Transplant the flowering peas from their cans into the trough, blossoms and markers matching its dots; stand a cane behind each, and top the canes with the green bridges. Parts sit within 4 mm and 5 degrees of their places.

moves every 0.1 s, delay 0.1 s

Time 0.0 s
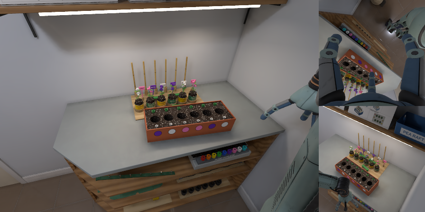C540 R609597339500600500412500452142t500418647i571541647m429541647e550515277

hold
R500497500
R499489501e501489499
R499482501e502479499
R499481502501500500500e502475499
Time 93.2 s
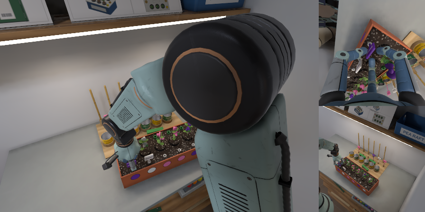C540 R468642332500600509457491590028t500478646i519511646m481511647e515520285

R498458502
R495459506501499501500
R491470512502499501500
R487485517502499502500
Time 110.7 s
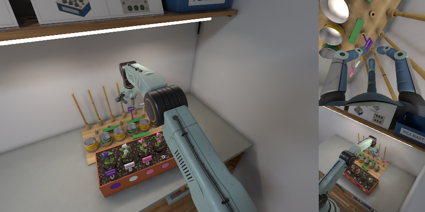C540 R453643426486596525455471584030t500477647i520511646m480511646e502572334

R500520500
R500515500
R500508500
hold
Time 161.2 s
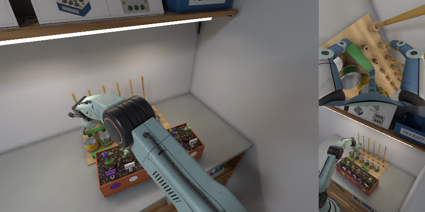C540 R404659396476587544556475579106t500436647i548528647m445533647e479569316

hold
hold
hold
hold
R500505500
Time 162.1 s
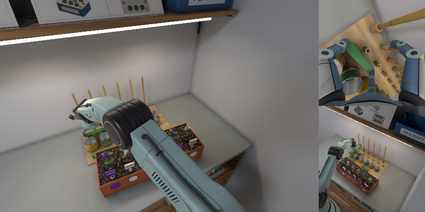C540 R404663396476587544556475579107t500436647i548528647m444532647e478572317

R500510500
R500505500
R500502500
hold
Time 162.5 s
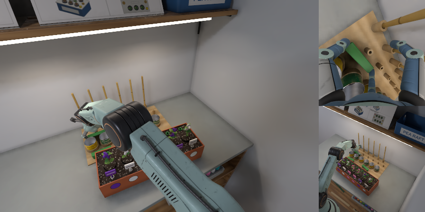C540 R404667396476587544556475579107t500436647i548528647m444532647e478575317

hold
Rt500504500m505494500
Rt500501500m502498500
Rt500499500i501501500m499501500
Rt500497500i503502500m497502500
Rt500495500i505503500m495502500
Rt500494500i511506500m493504500
Rt500497500m496502500
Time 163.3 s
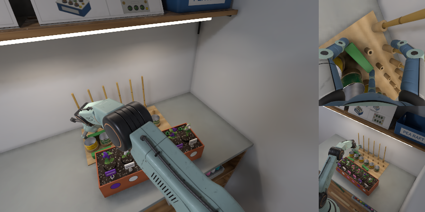C540 R404668396476587544556475579113t500432646i550530647m441534647e478575317

Ri507504499m501500500
hold
Rm502499500
Ri501500500
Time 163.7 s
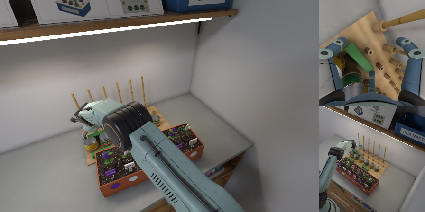C540 R404668396476587544556475579124t500429646i560535647m439535647e478575317

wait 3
R501491499t500495500i505503500m495503500
R501483497
R501478497
R501480497
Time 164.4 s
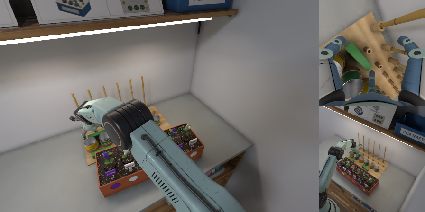C540 R404664396476587544556475579133t500425646i564537647m435538647e478572316

R501490499
R501503500
R500506501
hold
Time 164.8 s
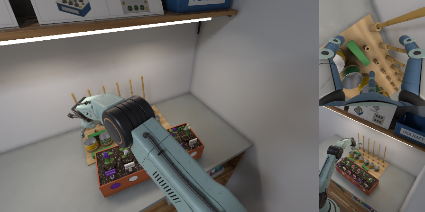C540 R404660395476587544556475579136t500424646i566538647m434538647e479569316

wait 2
Rt500499500
Rt500498500i502501500m498501500
Rt500496500i504502500m496502500
Rt500495500i504503500m496502500
Ri503502500m497502500
hold
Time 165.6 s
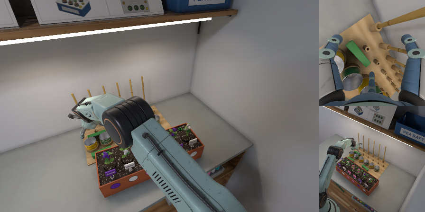C540 R404660395476587544556475579142t500418646i571541646m429541646e479569316

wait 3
R508496503501501502500t500513500i490494500m510494500
R517490507502502505500
R527483512503503508500t500512500i491494500m509494500
R535478516503504510500t500507500i491495500m509495500
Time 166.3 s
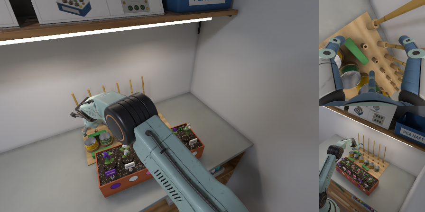C540 R408658397474585546558476578129t500428647i563536647m437537647e482565316

R541475519505505511500t500505500i490494500m510494500
R543475520506505512500t500505500i490495500m509495500
R544474519507506513500t500505500i491495500m509495500
R544474520507506514500t500507500i490495500m510494500
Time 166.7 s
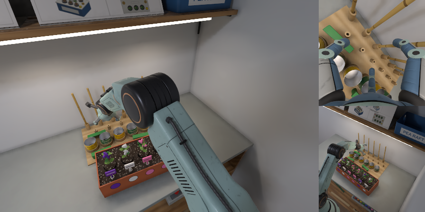C540 R424648405463576553566481572107t500436647i552530647m448530647e494552316

R543474519508506514500t500508500i490494500m510494500
R543475520509506513500t500508500i490494499m510494499
R544474521510507513500t500508500i490494494m510494494
R543474521510506513500t500508500i490494490m510494490
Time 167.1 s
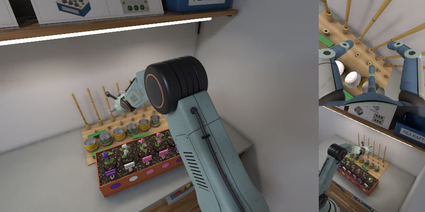C540 R443636414454560565576488564084t500445647i541524647m459524647e507542316

R542475522511506512500t500508500i489494487m511494487
R541477523512506512500t500512493i490495491m510494491
R538480526512506512500t500512490i491495495m510494495
R534485528513505512500t500512488i491495499m509495499
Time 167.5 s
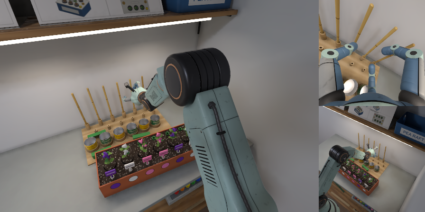C540 R461624424451539578583494555055t500456645i527516634m473516634e516539317

R530490531514504512500t500511492i495497500m505497500
R525493531513504511500t500509496i496497500m505497500
R517497526511503509500t500507498i497498500
R510499519509501506500t500506499
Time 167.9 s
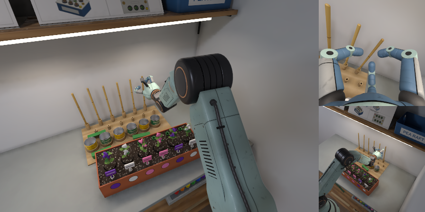C540 R475618437452515586587500549033t500471634i520512633m481511633e521545325

R505500510505501503500t500503499i499499499m501500499
Rt500504499i497498498m503498498
Rt500504500i500500499m499500500
Rt500501499i498499499m502499499
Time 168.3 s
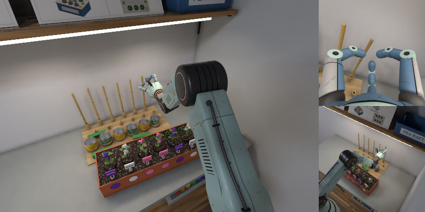C540 R477617443452505588588501548025t500477632i517510632m483510632e522551329

Rt500501501i501501501m499501501
hold
Rt500501501
hold
R499500501
R496501504
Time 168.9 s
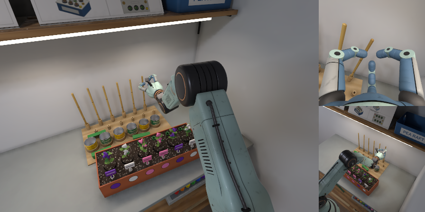C540 R477617443452505588588501548024t500480633i517510632m483510633e522551329

R493501508
R491501511
R490500512
R491500513
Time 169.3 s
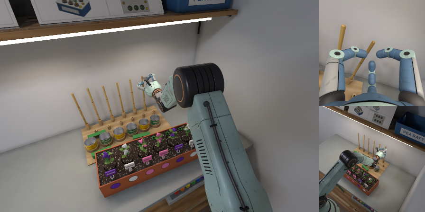C540 R475618446452506588588501548024t500480633i517510632m483510633e521553331

R493501512
R494501511
R495500509501499500500
R497500505
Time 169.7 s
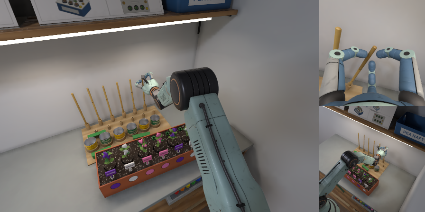C540 R471618451452506588588501548024t500480633i517510632m483510633e519557333

R499500502500500500500
R500500500
hold
Rt500505500i496497500m504497500
hold
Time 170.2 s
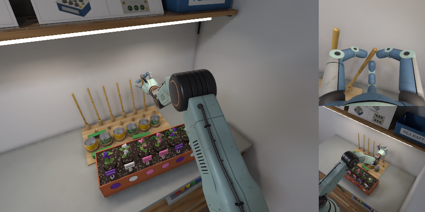C540 R470618452452505588588501548024t500480633i517510632m483510633e519558334

Rt500505500i496497500m504497500
Rt500504500i496498500m505498500
Rt500499500i495498500m505498500
Rt500499499i495497500m505497500
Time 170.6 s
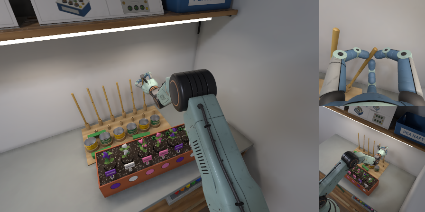C540 R470618452452505588588501548014t500485633i513507633m487507633e519558334

Ri495497500m505496500
Ri495497499m505496499
Ri495497500m505496499
Rt500502499i498499498m502498498
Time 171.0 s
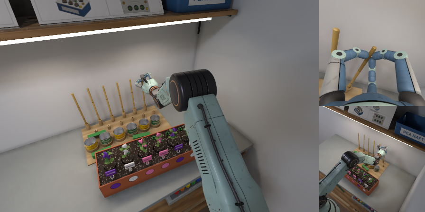C540 R470618452452505588588501548007t500483633i508505633m493505634e519558334

Rt500504498i496498496m504497496
Rt500505497i495497495m505497494
Rt500506497i494496495m507496494
Rt500507497i494496495m507495494
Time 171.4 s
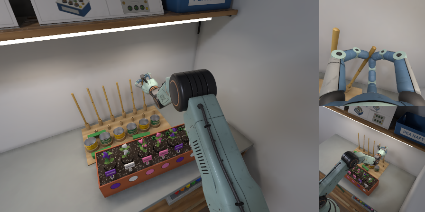C540 R470618452452505588588501548005t500484632i506504633m494505633e519558334

Ri493495495
hold
hold
R502494501
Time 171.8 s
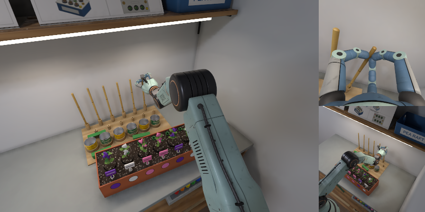C540 R470618452452505588588501548005t500484633i506505633m494505633e519558334

R504487502
R504479502
R502475501
R502473498500499500500
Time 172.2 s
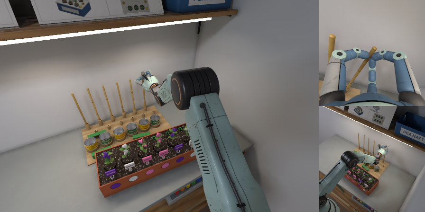C540 R472613453452505588588501548005t500484633i506505633m494505633e520556332

R504474495
R513478484500499500500
R523482472500498500500
R530485464500498500500
